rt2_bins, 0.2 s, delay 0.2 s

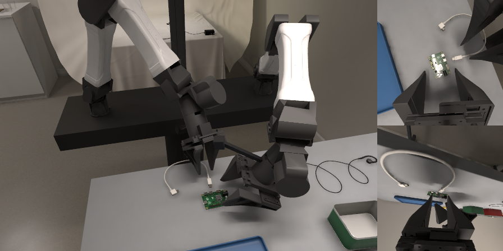R 375 -8 836, 67 15 -73, -23 97 -2, 35. L 458 23 839, -14 -42 -90, -97 25 3, 69. Camera 818 -128 1331, -78 14 -60, 20 98 -2

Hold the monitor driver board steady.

0 129 129 129 129 126 128 136 128 128 128 128 128 128 20
